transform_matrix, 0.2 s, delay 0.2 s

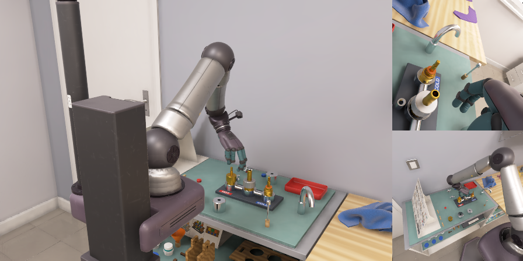R 533 32 150, 0 0 -100, -37 -93 0, 54, tips 15 12 124, 24 81 125, 6 81 125, -10 40 66, -22 39 60. Base. Camera -608 -609 724, 77 56 -32, 58 -81 -1
matrix: 0.928 -0.371 0.003 0.533 -0.371 -0.928 0.001 0.032 0.003 -0.002 -1.000 0.150; gripper: 0.054; thumb: 0.015 0.012 0.124; index: 0.024 0.081 0.125; middle: 0.006 0.081 0.125; ring: -0.010 0.040 0.066; little: -0.022 0.039 0.060
base: 0.000 0.000 0.000

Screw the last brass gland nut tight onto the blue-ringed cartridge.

matrix: 0.958 0.286 0.001 0.504 0.286 -0.958 0.000 0.085 0.001 0.000 -1.000 0.128; ring: -0.010 0.040 0.067; little: -0.021 0.039 0.059
